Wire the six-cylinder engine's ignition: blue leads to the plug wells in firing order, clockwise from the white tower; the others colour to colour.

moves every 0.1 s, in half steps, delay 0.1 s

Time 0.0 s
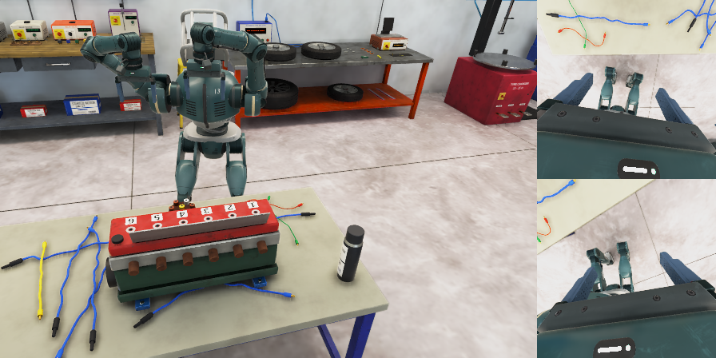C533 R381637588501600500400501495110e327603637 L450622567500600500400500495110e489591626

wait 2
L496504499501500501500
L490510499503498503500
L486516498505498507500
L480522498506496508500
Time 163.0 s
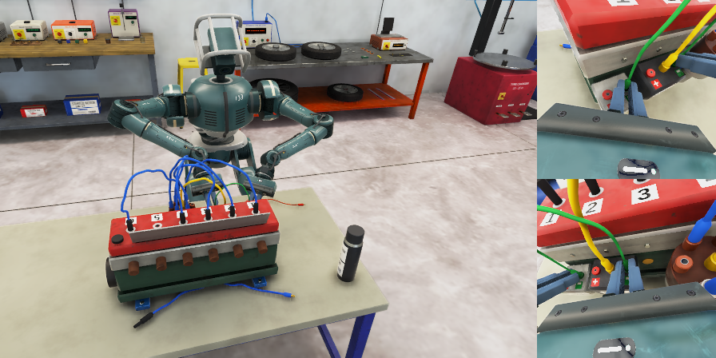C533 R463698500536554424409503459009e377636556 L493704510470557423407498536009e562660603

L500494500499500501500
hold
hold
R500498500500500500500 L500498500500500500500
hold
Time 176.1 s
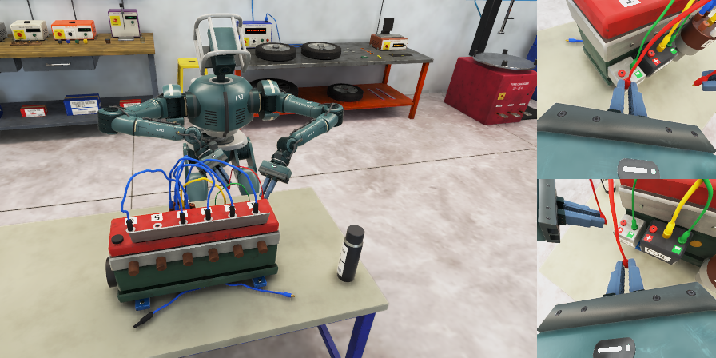C533 R471690528559567454439500421009e364646559 L503697521464562430411500545009e572654614

R510492423486534485500e533514484 L489494461490484505500
R526508421490524491500e546518479 L490502467494488503500
R540518426494514495500e553520477 L492508476
R540522444e549512482 L495512485500498500500
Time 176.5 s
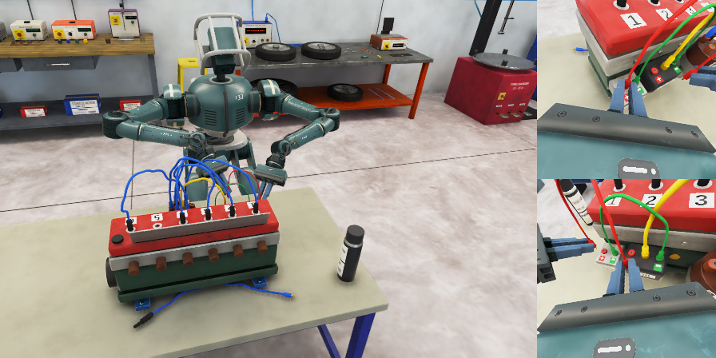C533 R474690512552558438423500436009e373649555 L501696513470557424407500537009e568657609

R529514462e535508488 L498510490
R515508481500500500500
R507504493
R503500500
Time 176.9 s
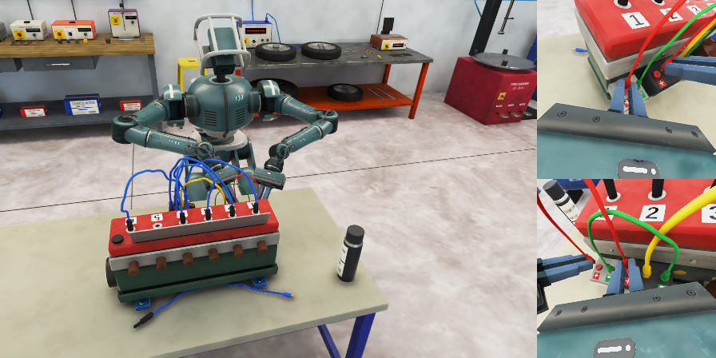C533 R479693505552557436422500437009e378650554 L501698512470558424407500536009e567658608

hold
hold
R499504501 L501506501499500501500
R497508500499500499500 L501512501
R497512500 L501516501497500503500
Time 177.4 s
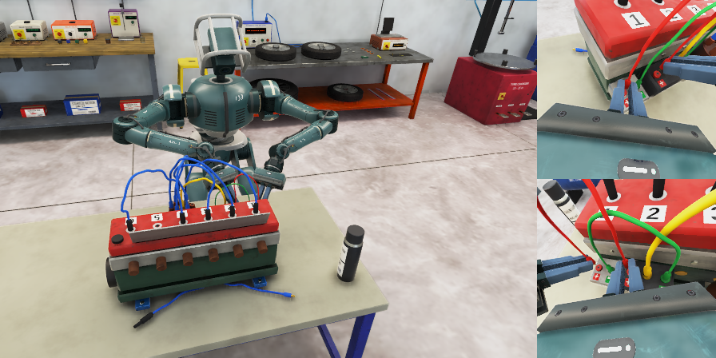C533 R479694505552557436422500437009e378651554 L501699512470557424407499536009e568659609

R499512499 L500514500
R500510500 L501512501
R500510500 L501510499
R500510500 L501512499
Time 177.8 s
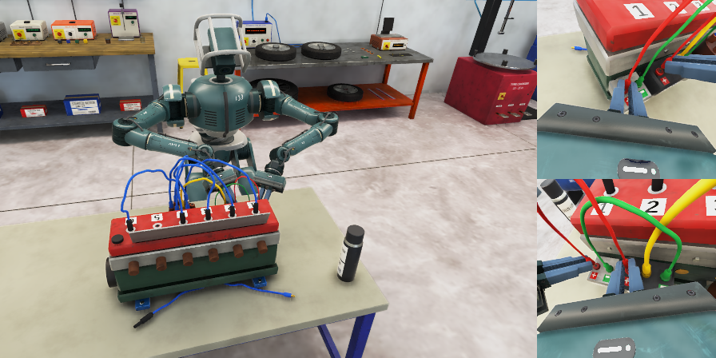C533 R479696505552557436422500437009e377652554 L501701512469556423407499536009e568661609

R500510500 L500512500
R500512500503500500500 L501512501501500499500
R500518500 L501514501504500498500
L501514499
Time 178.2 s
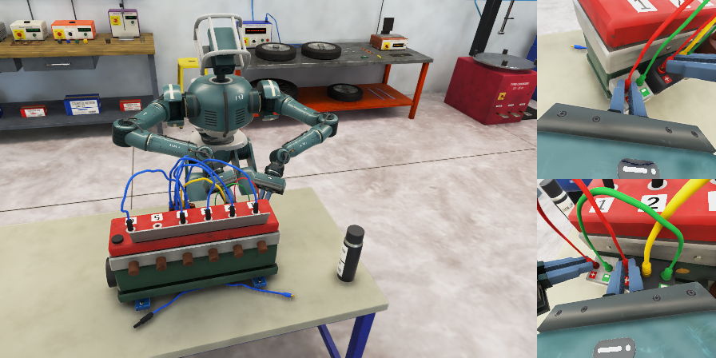C533 R479697505552556436422500437009e377653554 L501703512469556423407499536009e568662609

hold
R500518500504500504500
hold
hold
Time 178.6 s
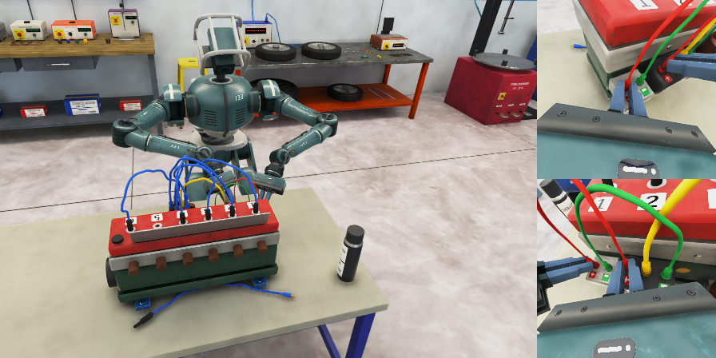C533 R478697505552556436422500437009e377653554 L501703512469556423407499536009e568662609

R500522500504500504500 L503518500504498498500
R500528500507500504500 L503524500507498498500e494494492
R500534500509500505500 L503530500510498498500
R499534499 L506532500
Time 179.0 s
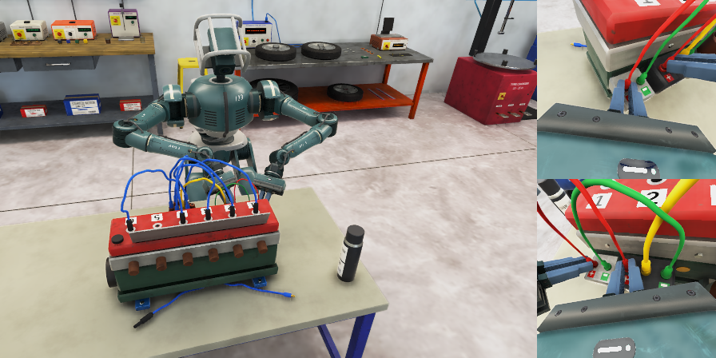C533 R478698505552557436422500437009e378654553 L501704512470557424407499536009e567661608

R499538499507502507500 L506536500510498498500
R499540499509502505500 L506542500
R499542499 L506542500511498497500
hold
